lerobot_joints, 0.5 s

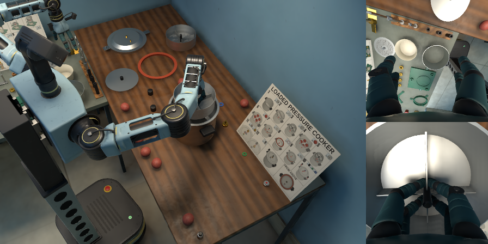R joints 99 32 -99 74 98 -87 55, 566 -180 205, 1 -1 -100, 97 -23 1, 0, tips 19 -6 129, 19 6 130, -19 6 130, -19 -6 130. L joints 46 125 -37 124 -62 88 -80, 290 444 300, 0 0 -100, 0 -100 0, 112, tips 19 66 131, 19 -66 131, -19 -66 131, -19 66 131. Torso joints 713. Base. Camera -107 -887 1282, 40 47 -78, 76 -65 0
{"right_j1.pos": 99.0, "right_j2.pos": 32.3, "right_j3.pos": -99.5, "right_j4.pos": 74.3, "right_j5.pos": 97.9, "right_j6.pos": -87.3, "right_j7.pos": 54.8, "right_grip.pos": 0, "right_thumb_x.pos": 18.6, "right_thumb_y.pos": -6.4, "right_thumb_z.pos": 129.2, "right_index_x.pos": 18.6, "right_index_y.pos": 5.7, "right_index_z.pos": 130.3, "right_middle_x.pos": -18.6, "right_middle_y.pos": 5.9, "right_middle_z.pos": 130.4, "right_ring_x.pos": -18.6, "right_ring_y.pos": -6.2, "right_ring_z.pos": 130.4, "left_j1.pos": 45.6, "left_j2.pos": 125.1, "left_j3.pos": -36.7, "left_j4.pos": 123.7, "left_j5.pos": -62.3, "left_j6.pos": 88.2, "left_j7.pos": -80.3, "left_grip.pos": 100, "left_thumb_x.pos": 18.6, "left_thumb_y.pos": 66.1, "left_thumb_z.pos": 131.0, "left_index_x.pos": 18.6, "left_index_y.pos": -66.2, "left_index_z.pos": 131.0, "left_middle_x.pos": -18.6, "left_middle_y.pos": -66.2, "left_middle_z.pos": 131.0, "left_ring_x.pos": -18.6, "left_ring_y.pos": 66.1, "left_ring_z.pos": 131.0, "t1.pos": 712.8, "forward.pos": 0.0, "left.pos": 0.0, "turn_left.pos": 0.0}

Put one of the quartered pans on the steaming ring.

{"right_j1.pos": 89.5, "right_j2.pos": 30.8, "right_j3.pos": -104.6, "right_j4.pos": 73.0, "right_j5.pos": 92.4, "right_j6.pos": -75.0, "right_j7.pos": 55.8, "right_grip.pos": 0, "right_thumb_x.pos": 18.6, "right_thumb_y.pos": 17.3, "right_thumb_z.pos": 113.4, "right_index_x.pos": 18.6, "right_index_y.pos": -31.2, "right_index_z.pos": 99.4, "right_middle_x.pos": -18.6, "right_middle_y.pos": -32.0, "right_middle_z.pos": 97.5, "right_ring_x.pos": -18.6, "right_ring_y.pos": 32.0, "right_ring_z.pos": 99.1, "left_j1.pos": 45.7, "left_j2.pos": 125.2, "left_j3.pos": -36.9, "left_j4.pos": 123.8, "left_j5.pos": -62.4, "left_j6.pos": 88.0, "left_j7.pos": -80.4, "left_grip.pos": 100, "left_thumb_x.pos": 18.6, "left_thumb_y.pos": 66.1, "left_thumb_z.pos": 131.0, "left_index_x.pos": 18.6, "left_index_y.pos": -66.2, "left_index_z.pos": 131.0, "left_middle_x.pos": -18.6, "left_middle_y.pos": -66.2, "left_middle_z.pos": 131.0, "left_ring_x.pos": -18.6, "left_ring_y.pos": 66.1, "left_ring_z.pos": 131.0, "t1.pos": 713.6, "forward.pos": 0.0, "left.pos": -0.1, "turn_left.pos": 0.0}
